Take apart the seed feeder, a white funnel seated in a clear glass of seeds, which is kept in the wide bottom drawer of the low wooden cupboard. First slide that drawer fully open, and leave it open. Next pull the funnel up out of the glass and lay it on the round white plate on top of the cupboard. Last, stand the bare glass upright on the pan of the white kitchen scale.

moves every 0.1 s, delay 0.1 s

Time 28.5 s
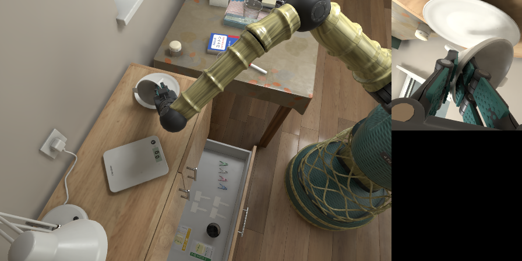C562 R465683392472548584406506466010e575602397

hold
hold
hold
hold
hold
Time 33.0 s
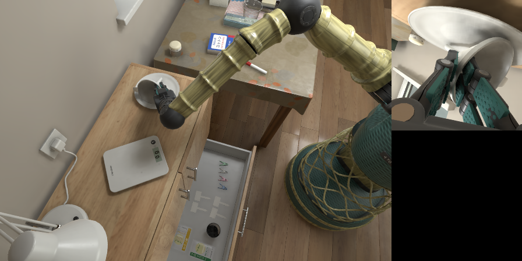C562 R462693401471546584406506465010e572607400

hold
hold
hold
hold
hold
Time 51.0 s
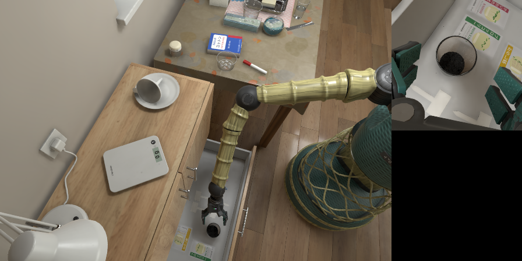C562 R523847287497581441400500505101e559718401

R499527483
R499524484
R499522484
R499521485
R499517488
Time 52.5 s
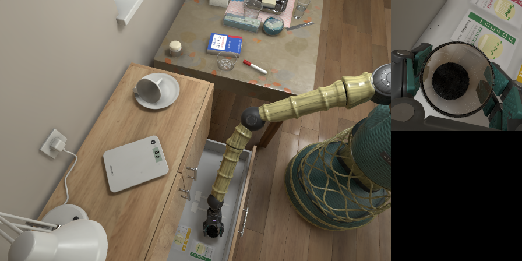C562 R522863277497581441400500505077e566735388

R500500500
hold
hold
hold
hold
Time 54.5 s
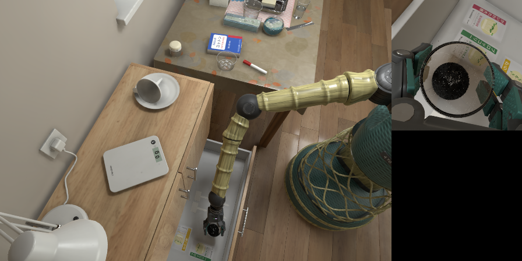C562 R522838277496581441400500506077e556709392

R497441503500502499500e488442506
R497442504500504499500e490439501
R497442505501504500500e494438502
R497443505501503500500e497440503
R496442505500503500500
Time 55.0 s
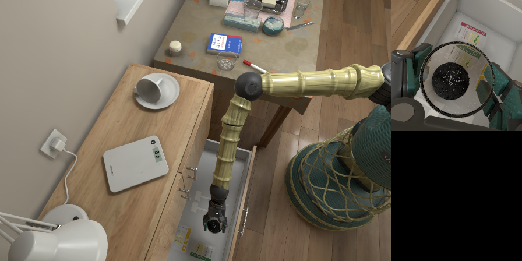C562 R520804280492581442401500512077e552676394

R497444505500503500500
R496442505500503500500
R496442505500503499500
R496443505500504499500
R496443505500504500500e511455509
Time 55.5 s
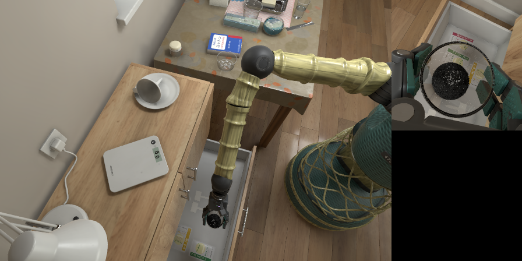C562 R519777283489581442402500519077e555648398

R497443504501503500500e513458512
R497442505501503500500e514460516
R496442505500503500500
R496442505500503500500
R496442505500504500500
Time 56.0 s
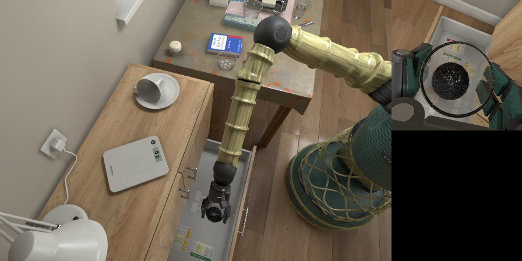C562 R517747286486581443403500525077e562626406

R497442505500504500500
R497442504500503500500
R496442505500503500500e516475519
R496442505500503500500e517476518
R496442505500504501500e518477516
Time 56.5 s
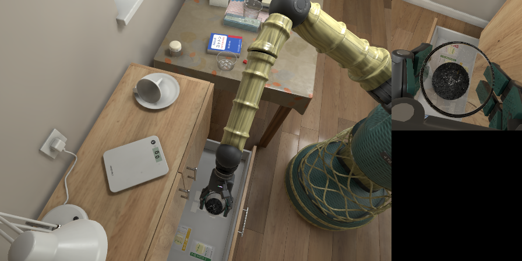C562 R515717290482581444405500531077e572610415

R495443505500504501500e517479515
R493443506500504500500
R487445508500505500500
R480447511500505500500
R472452513499505500500
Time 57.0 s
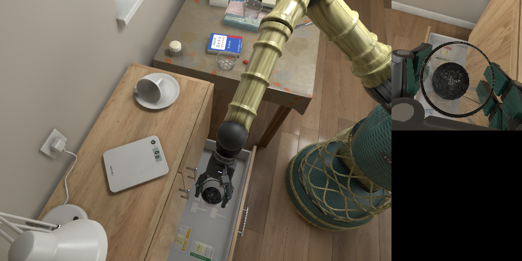C562 R509688294477581446408500539077e580601422

R464460515499504500500
R457472517500504500500
R452480518500504501500e491513502
R450488519500504501500
R449495520500504501500
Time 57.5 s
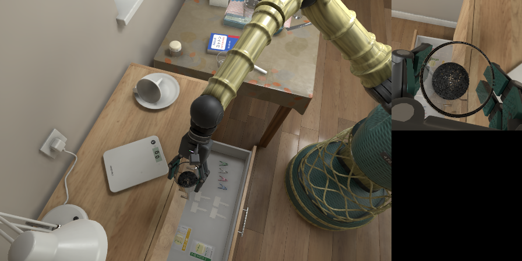C562 R485674304474581448411501546077e577606424

R449500518500503501500
R449503518500503501500
R448504518500504501500
R448504518500504501500e483525485
R449504518500504501500e483526482
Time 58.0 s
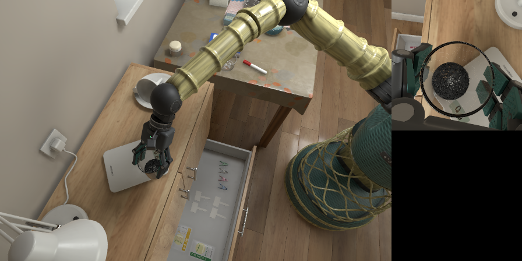C562 R457675315471581450414500550077e568618417

R450506518500504501500
R454511516500503501500
R463517513500503501500
R478523507
R493524501
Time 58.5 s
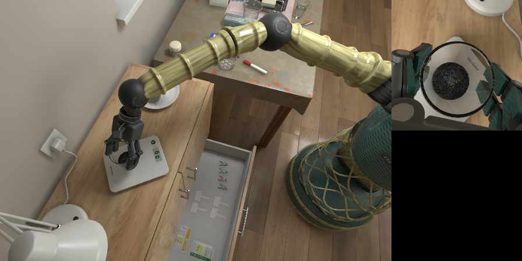C562 R435684323469581451416501554077e560632406

R501521499
R502515500
R501508500
R501504499
hold
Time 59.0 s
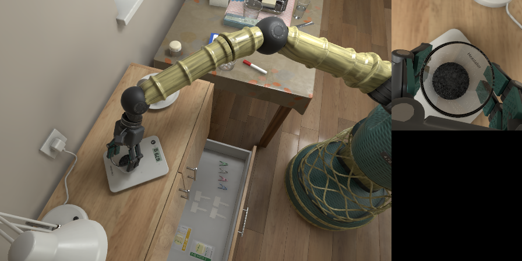C562 R435690323467581451416500555077e560634407

hold
hold
R501505498500500500529
hold
hold
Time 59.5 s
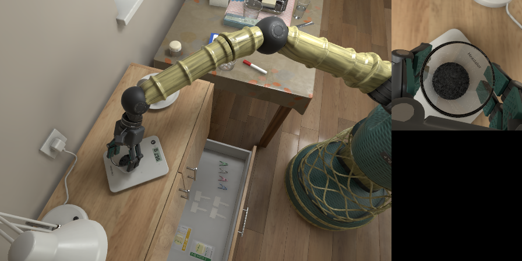C562 R435692323468581451416500555103e560634408

hold
hold
hold
R503493504
R508479512
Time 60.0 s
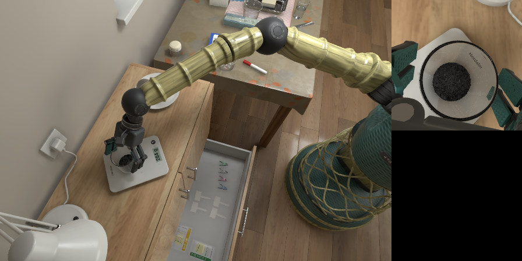C562 R436690324468581451416500555106e560633408

R514466519
R520461522e513479530
R523462521
R526463521
R526466518
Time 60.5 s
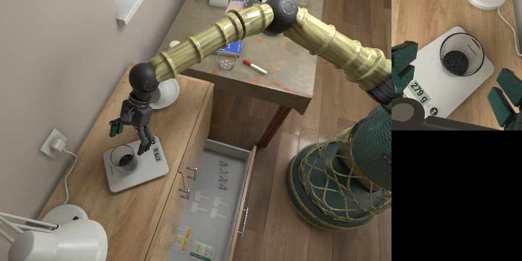C562 R446672335467580450417500555106e569621424

R523472514
R516483509501499499500
R507493503
hold
hold
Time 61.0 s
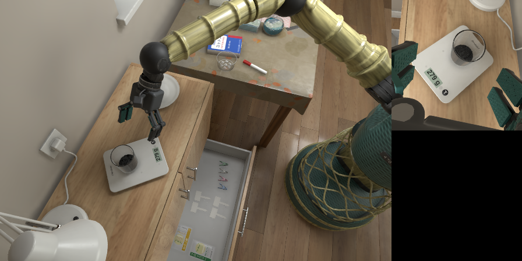C562 R453663339468581451416500554106e574616431

hold
R501499500
hold
hold
hold
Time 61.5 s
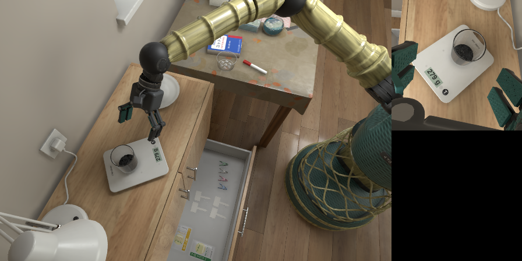C562 R453663339468581451416500554106e574616431

hold
hold
hold
hold
hold
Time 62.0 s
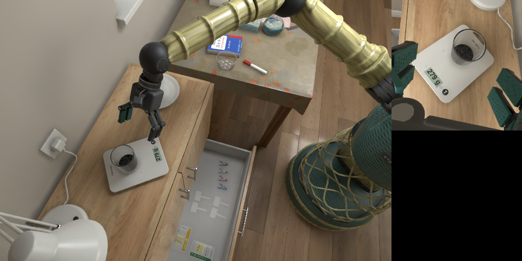C562 R453663339468581451416500554106e574616431

done
